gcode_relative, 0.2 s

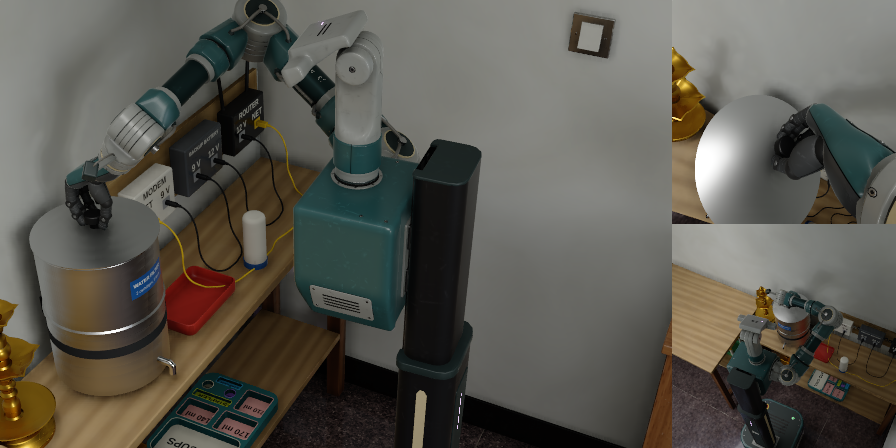R 530 44 333, 0 0 -100, 100 -8 0, 26, tips 15 26 124, 21 66 126, 4 68 125, -12 63 122, -28 65 109. Base. Camera -392 1258 1331, 29 -77 -56, -93 -36 1

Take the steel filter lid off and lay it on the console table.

G91 G1 X0.0 Y0.0 Z0.0 A0.0 B0.0 C0.0 S4.7
M100 (thumb) 1.7 19.4 -8.8
M100 (index) -0.5 -9.6 -4.1
M100 (middle) 0.0 -5.7 -2.1
